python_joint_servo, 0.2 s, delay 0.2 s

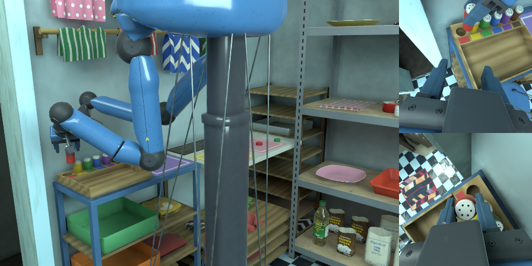R joints -40 34 73 10 -84 -24, 538 226 877, 18 38 -91, 91 -42 1, 35. L joints 45 -12 137 45 -105 -55, 388 310 936, 61 -36 -71, -50 -86 0, 60. Torso joints 638. Base. Camera -889 970 1323, 66 -71 -24, -74 -68 -1
right.servo_j([-0.707, 0.598, 1.266, 0.175, -1.465, -0.421])
right.gripper.move(0.035)
left.servo_j([0.790, -0.201, 2.389, 0.792, -1.840, -0.954])
left.gripper.move(0.060)
torso.move(0.638)
base.move(0.000, 0.000, 0.000)

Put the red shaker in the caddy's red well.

right.servo_j([-0.695, 0.659, 1.030, 0.186, -1.297, -0.468])
right.gripper.move(0.000)
left.servo_j([0.791, -0.201, 2.390, 0.794, -1.840, -0.955])
